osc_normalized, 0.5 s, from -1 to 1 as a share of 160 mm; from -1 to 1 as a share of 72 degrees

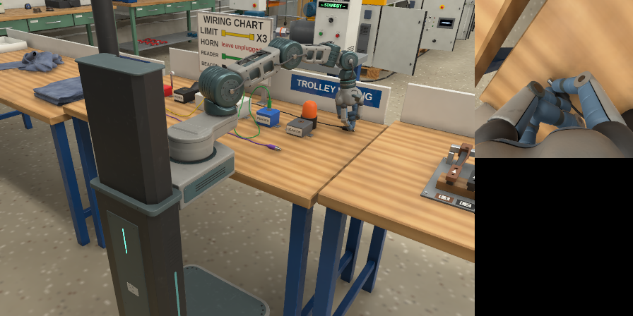R 704 -272 874, -1 -21 -98, 7 98 -21, 0, tips 0 22 127, 9 0 153, 0 -18 95, -9 0 154. Base. Camera -719 -719 1468, 73 51 -46, 58 -82 0

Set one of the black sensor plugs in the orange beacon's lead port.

[-0.004, -0.001, -0.004, 0.000, 0.000, 0.000, 1.00, 0.000, 0.000, 0.000, 0.000, 0.000, 0.000, 0.000, 0.000, 0.000, 0.000, 0.000, 0.000, 0.000, 0.000, 0.000]
